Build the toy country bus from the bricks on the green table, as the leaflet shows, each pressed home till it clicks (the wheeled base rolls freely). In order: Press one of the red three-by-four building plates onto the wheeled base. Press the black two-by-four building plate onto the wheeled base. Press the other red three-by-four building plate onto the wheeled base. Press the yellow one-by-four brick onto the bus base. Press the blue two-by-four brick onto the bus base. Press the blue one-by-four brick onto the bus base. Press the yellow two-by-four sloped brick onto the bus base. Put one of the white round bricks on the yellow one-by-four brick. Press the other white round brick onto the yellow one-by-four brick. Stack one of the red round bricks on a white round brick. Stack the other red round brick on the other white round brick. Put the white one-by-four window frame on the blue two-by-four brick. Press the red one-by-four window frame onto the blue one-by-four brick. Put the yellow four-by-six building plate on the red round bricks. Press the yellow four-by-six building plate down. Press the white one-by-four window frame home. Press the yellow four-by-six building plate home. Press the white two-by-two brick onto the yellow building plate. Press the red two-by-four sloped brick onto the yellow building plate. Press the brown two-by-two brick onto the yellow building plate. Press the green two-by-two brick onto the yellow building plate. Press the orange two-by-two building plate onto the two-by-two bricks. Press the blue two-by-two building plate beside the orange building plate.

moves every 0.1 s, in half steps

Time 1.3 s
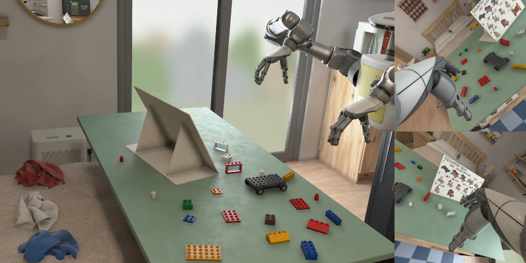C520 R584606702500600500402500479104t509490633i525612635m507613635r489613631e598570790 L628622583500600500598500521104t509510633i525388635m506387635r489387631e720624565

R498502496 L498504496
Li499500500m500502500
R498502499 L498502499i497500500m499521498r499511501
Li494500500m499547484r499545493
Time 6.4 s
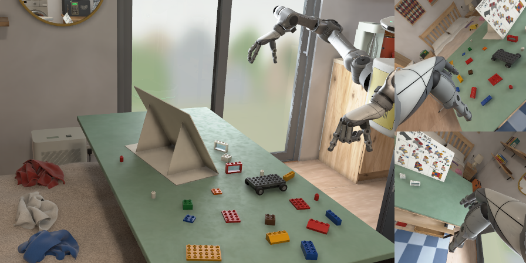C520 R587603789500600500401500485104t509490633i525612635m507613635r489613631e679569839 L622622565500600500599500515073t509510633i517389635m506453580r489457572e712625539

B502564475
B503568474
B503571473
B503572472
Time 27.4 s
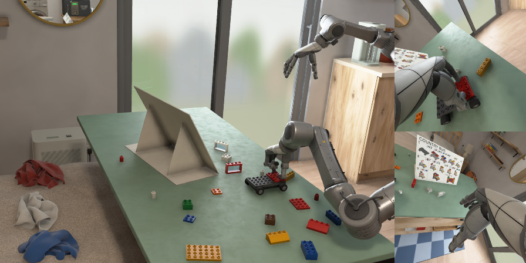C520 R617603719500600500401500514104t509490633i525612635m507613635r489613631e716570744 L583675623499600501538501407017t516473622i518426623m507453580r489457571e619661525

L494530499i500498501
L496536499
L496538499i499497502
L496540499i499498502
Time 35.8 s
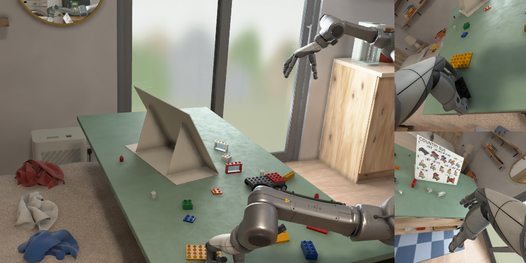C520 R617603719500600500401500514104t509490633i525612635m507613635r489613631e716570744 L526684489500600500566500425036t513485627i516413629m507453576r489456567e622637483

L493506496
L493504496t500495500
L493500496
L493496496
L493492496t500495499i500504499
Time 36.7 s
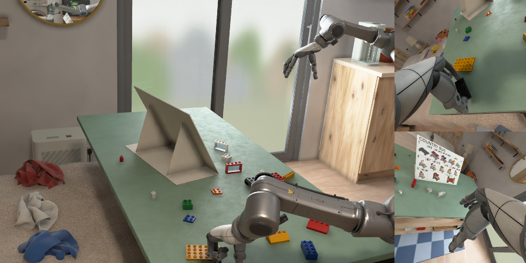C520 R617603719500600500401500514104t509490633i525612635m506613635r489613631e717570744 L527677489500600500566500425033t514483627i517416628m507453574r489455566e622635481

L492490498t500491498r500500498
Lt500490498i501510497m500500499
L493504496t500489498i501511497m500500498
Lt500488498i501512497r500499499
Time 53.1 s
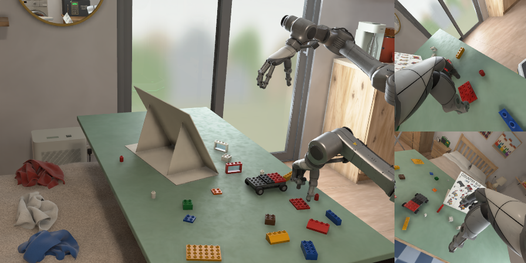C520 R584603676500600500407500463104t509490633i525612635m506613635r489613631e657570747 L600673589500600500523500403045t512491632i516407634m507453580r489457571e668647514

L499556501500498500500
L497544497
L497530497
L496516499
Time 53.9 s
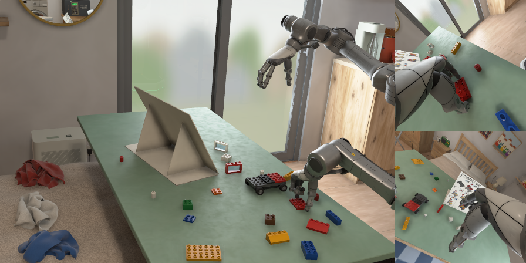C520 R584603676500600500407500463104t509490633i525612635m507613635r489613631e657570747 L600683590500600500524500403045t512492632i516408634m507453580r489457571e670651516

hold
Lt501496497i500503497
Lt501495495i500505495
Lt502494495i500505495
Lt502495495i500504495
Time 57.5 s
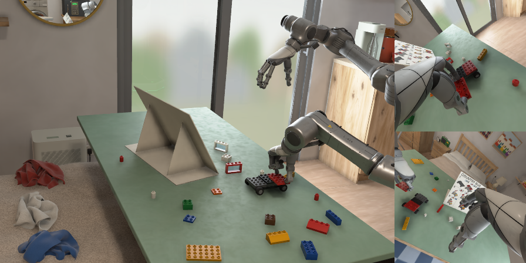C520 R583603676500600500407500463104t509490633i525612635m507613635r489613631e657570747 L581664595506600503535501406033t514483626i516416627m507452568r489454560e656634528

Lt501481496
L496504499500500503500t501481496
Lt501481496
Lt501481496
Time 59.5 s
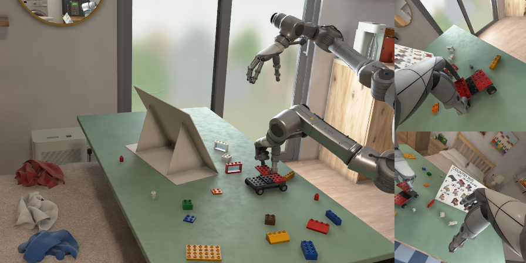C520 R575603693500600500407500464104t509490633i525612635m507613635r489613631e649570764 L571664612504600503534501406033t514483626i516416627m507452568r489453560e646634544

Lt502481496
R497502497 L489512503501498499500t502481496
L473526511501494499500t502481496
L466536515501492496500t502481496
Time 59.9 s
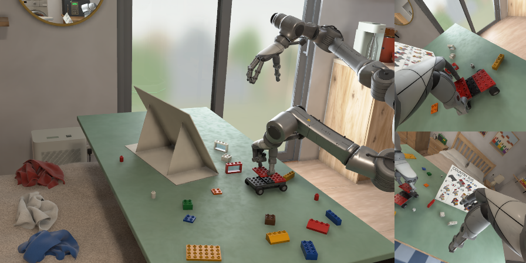C520 R576603693500600500407500464104t509490633i525612635m507613635r489613631e650570764 L569667614506600504537501407033t514483626i516416627m507452568r489453560e645635547

L471538514500492497500t502481496
L480530506t502481496
L489516500501498501500t502481496
Lt502481496
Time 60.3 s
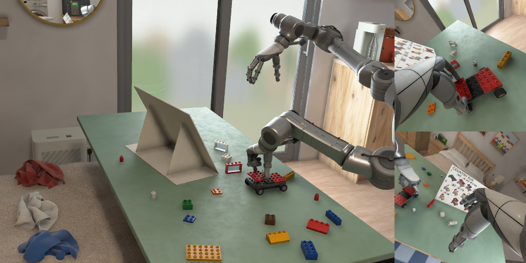C520 R575603693500600500407500464104t509490633i525612635m507613635r489613631e649570764 L566671616507600504540501408033t514483626i516416627m507452568r489453560e644635551

Lt502481496
Lt502481496
Lt502481496
Lt502481496
Lt502481496
Lt502481496
Lt502481496
Lt502481496
Lt502481496
Lt502481496
Lt502481496
Lt502481496
Lt502481496
L494504497t502481496
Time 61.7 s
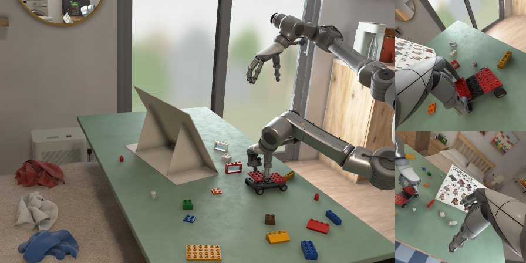C520 R575603693500600500407500464104t509490633i525612635m507613635r489613631e649570764 L566671616506600504540502408033t514483626i516416627m507452568r489453560e644635551

L491512497500502500500t502481496
L490520496500504500500t502481496
L490518496t502481496
L491514497t502481496
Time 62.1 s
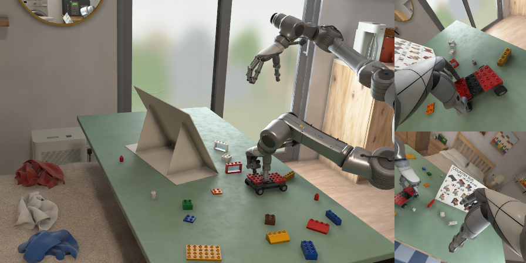C520 R575603693500600500407500464104t509490633i525612635m507613635r489613631e649570764 L565674615506600504538502408033t514483626i516416627m507452568r489453560e644636552

L497508500t502481496
L500506500t502481496
L499506499t502481496
Lt502481496
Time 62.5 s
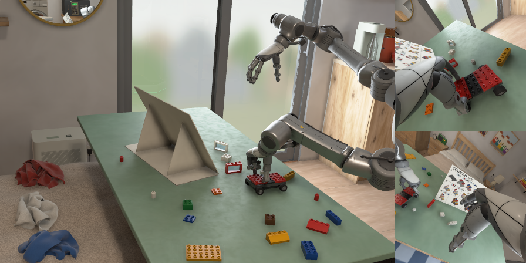C520 R575603693500600500407500464104t509490633i525612635m507613635r489613631e649570764 L566674616506600504538501408033t514483626i516416627m507452568r489453560e644636552

L496506496t502481496
Lt502481496
hold
R497502494 L494506500
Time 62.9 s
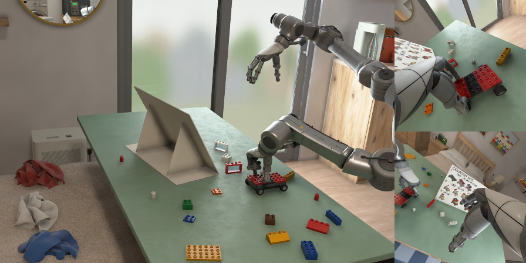C520 R575603693500600500407500464104t509490633i525612635m506613635r489613631e649570764 L566675616506600504538502408033t514483626i516416627m507452568r489453560e645637552

L493506502
hold
L494506500
L496508499
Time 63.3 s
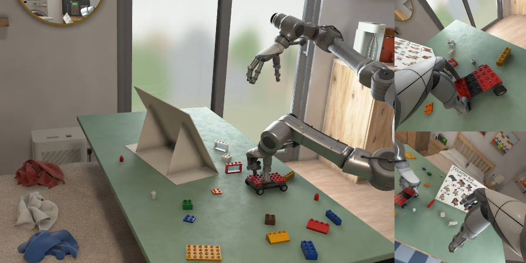C520 R575603693500600500407500464104t509490633i525612635m507613635r489613631e649570763 L566675616506600504538501408034t514483626i516416627m507452568r489453560e644636552

hold
L494508497
hold
hold
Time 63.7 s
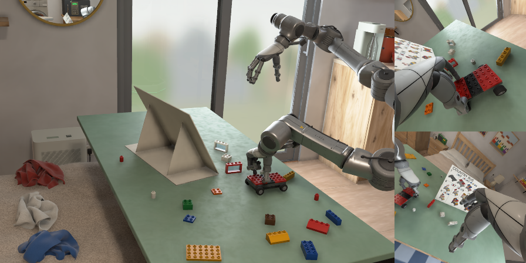C520 R575603693500600500407500464104t509490633i525612635m506613635r489613631e649570764 L566675616506600504538501408033t514483626i516416627m507452568r489453560e644637552

hold
L496506499t501486498i501513497
L496504499t500496499i500504499
R497500497 Lt500501500i500500501
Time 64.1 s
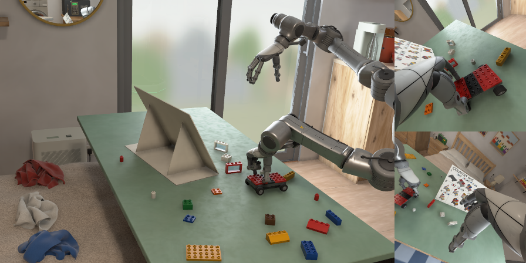C520 R575603693500600500407500464104t509490633i525612635m507613635r489613631e649570764 L566675616506600504538501408034t514483626i516416627m507452568r489453560e645637552

L494502497t500501501i500499501
L494492497499500501500t500500501i500498502
L493482499497500503500t500501502i500498502
L489484497496502507500t499505504i500496504m500501504r500502503
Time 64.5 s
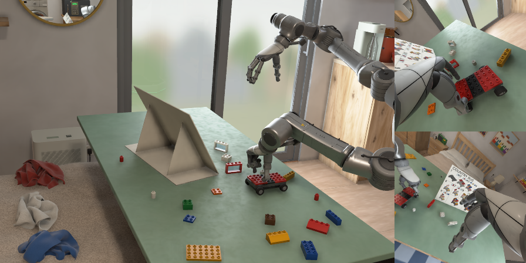C520 R575603693500600500407500464104t509490633i525612635m507613635r489613631e649570764 L566672616504600503538501408036t513485628i516413630m507452568r489453561e644636551

L483492495493502510500t498506505i500494505m500502507r500501505
L486498495i500495504m500502508r500501506
Li500497502m500500507r500501506
Lm500499505r500501505
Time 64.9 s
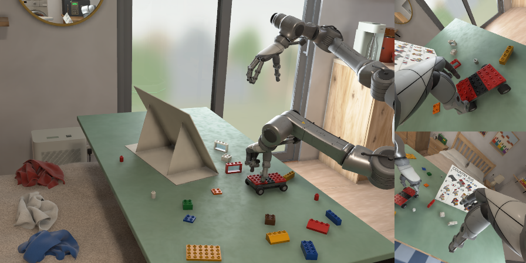C520 R575603693500600500407500464104t509490633i525612635m507613635r489613631e649570764 L564671615500600500538500407044t512490633i516407635m507453578r489455568e644635551

Lt500502501r500502504
Lt500499498i500501498m500500502r500501502
Lt501494493i500505494
Lt502491490i500508492
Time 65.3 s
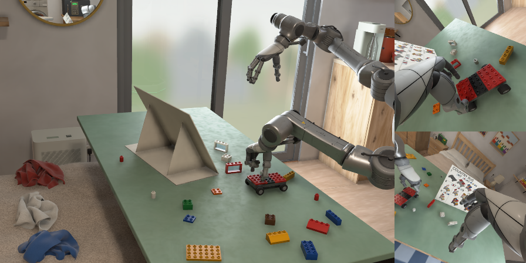C520 R575603693500600500407500464104t509490633i525612635m507613635r489613631e649570764 L564671615500600500538500407037t513486628i516411630m507453580r489457571e644635551

Lt502491492i500509491
L494504497t502491496i501509495
Lt501493499i501509498
Li501504500
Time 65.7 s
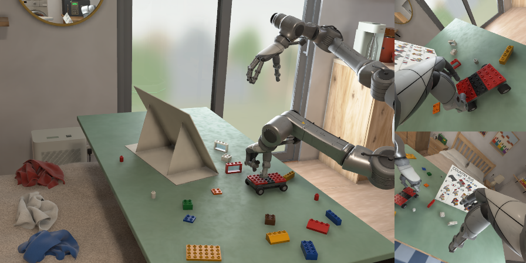C520 R575603693500600500407500464104t509490633i525612635m506613635r489613631e649570764 L564671615500600500538500407021t515476622i517423624m507453580r489457571e644635551

Lt500497500i500503500
Lt498507502m500500499r500500499
Lt499506500m499500500r500500501
Lt500501499i500501500r500500501
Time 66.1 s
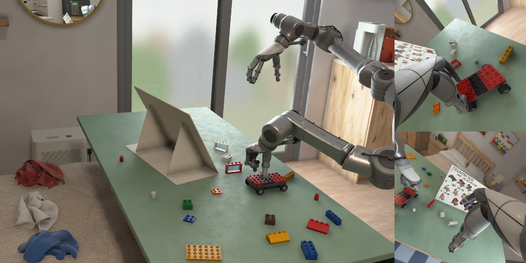C520 R575603693500600500407500464104t509490633i525612635m506613635r489613631e649570764 L564671615500600500538500407025t515480623i517425624m506453580r489457571e644635551

hold
Lt501494500
Lt500498500i500502500m501500499r500500499
Lm501500498r500500498
Lt500498500i500499500m500499500r500500499
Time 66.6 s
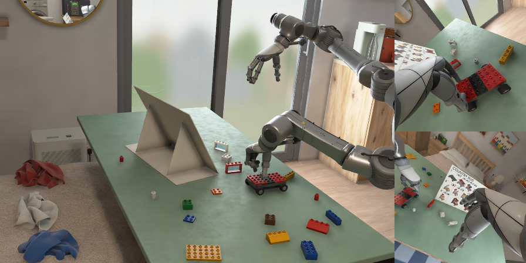C520 R575603693500600500407500464104t509490633i525612635m507613635r489613631e649570764 L564671615500600500538500407020t515476622i517427624m507453579r489456570e644635551

L496506499i500499500m500500501r500500501
L496512499r500500501
L494518497
L494520497
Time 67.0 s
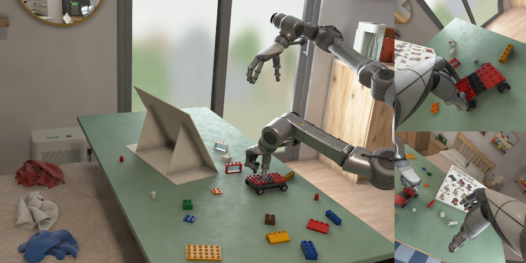C520 R575603693500600500407500464104t509490633i525612635m506613635r489613631e649570764 L564673615501600500538500407018t516473622i517425624m507453580r489457571e644635551

L493518499
L494516500
L496516499
L496520496
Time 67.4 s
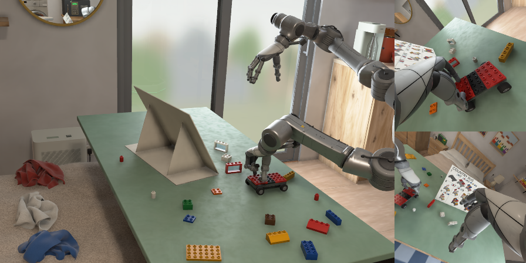C520 R576603693500600500407500464104t509490633i525612635m506613635r489613631e649570764 L564675615500600500538500407017t516473622i518427623m507453580r489457571e644636552

L494526494
L493532496i499498502
L493538496i499497502
L493540496
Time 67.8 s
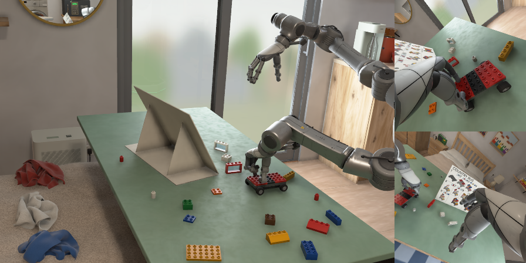C520 R576603693500600500407500464104t509490633i525612635m507613635r489613631e649570763 L564676615500600500537500407016t516473620i518428622m507453580r489457571e645637552

L494538494i499495503
L494538494499500499500t500501503i499495503
hold
Lt499501502i499498502m500500499r500500499
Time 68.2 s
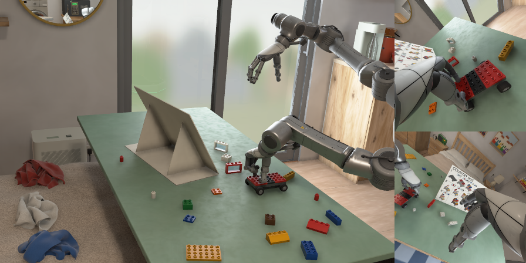C520 R576603693500600500407500464104t509490633i525612635m506613635r489613631e649570763 L564676615499600500537500407016t516473620i518428621m507453580r489457571e644637553

L494536494m500500498r500500498
L496522496
L496508496m500500498
L494500494
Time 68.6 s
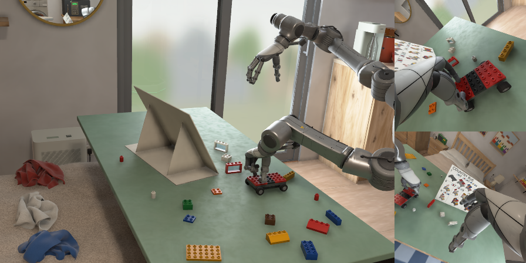C520 R575603693500600500407500464104t509490633i525612635m507613635r489613631e649570763 L564676615500600500537499407016t516473621i518428622m507453577r489457569e644637552

L494494494
L496488496t500500501i500499501r500500499
L497488497i500499500m500500503r500500502
L496494499i500499500
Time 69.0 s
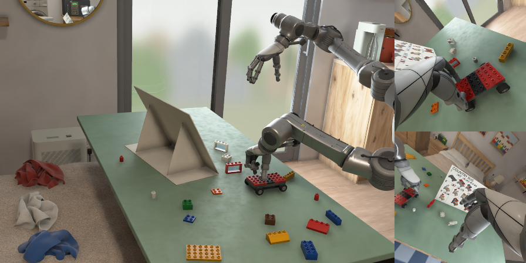C520 R576603693500600500407500464104t509490633i525612635m507613635r489613631e649570764 L564673615500600500537500407017t516473622i518426623m507453579r489457570e644636551

hold
hold
hold
hold
L496500499t500502500i500498500
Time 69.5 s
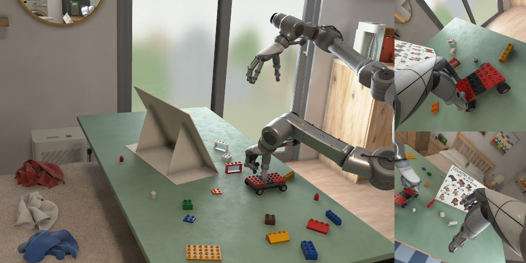C520 R575603693500600500407500464104t509490633i525612635m506613635r489613631e649570764 L564673615500600500537500407017t516473622i517426623m507453580r489457571e644636551

L496496499
L494490497
L494486497t500501500
L494482497
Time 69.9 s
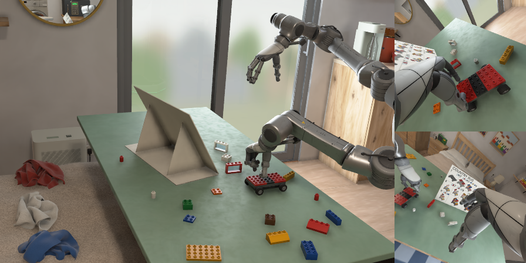C520 R575603693500600500407500464104t509490633i525612635m507613635r489613631e649570764 L564671615500600500538500407020t516475622i517424623m507453580r489457571e644635551

L496480499
L496488499
hold
L494502497
hold
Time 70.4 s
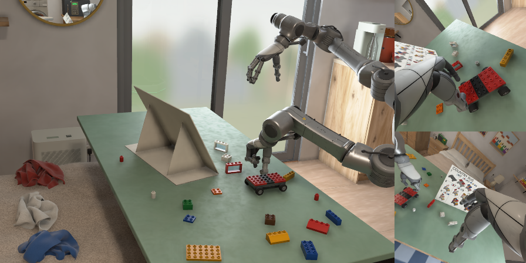C520 R575603693500600500407500464104t509490633i525612635m506613635r489613631e649570764 L564667615500600500537500407020t515475622i517424623m507453580r489457571e643633551

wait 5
Lt500501501i500498502
Lt498506506i498491508
Lt496518511i498478511
Lt494528509i499471507
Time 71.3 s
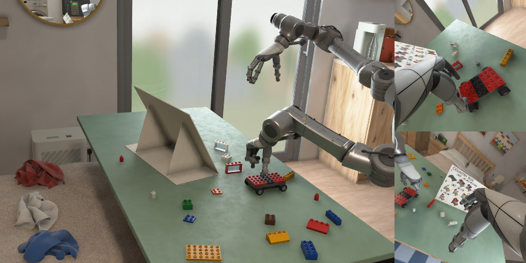C520 R575603693500600500407500464104t509490633i525612635m507613635r489613631e649570764 L564667615500600500537500407043t512488632i515405634m507453580r489457571e643633551

Lt496525504i501477502
hold
Lt499507499
hold
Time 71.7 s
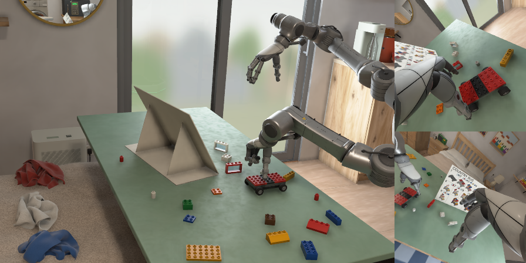C520 R575603693500600500407500464104t509490633i525612635m507613635r489613631e649570764 L564667615500600500537500407072t509509633i516388634m507453580r489457571e643633551

hold
L514498511500492500500t500498500i500503501
L539490523500484500500t501494500i500507501
L563484535500476500500t501491501i500509501e527532454
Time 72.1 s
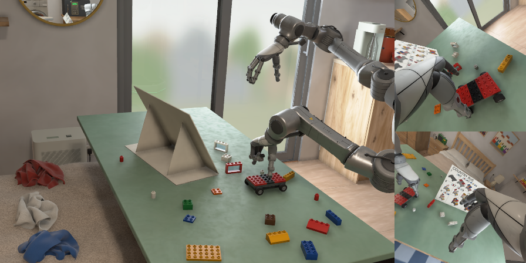C520 R575603693500600500407500464104t509490633i525612635m506613635r489613631e649570764 L570665618500600499545499411065t510505634i516394636m507453580r489457571e645636548

L579482545501470499500t502490500i500509500e523516450
L589486551501468499500t502490500i500509500e522518463
L592490554501468499500t502490500i500510500e518528487
L588500553501468499500t502490500i500510500
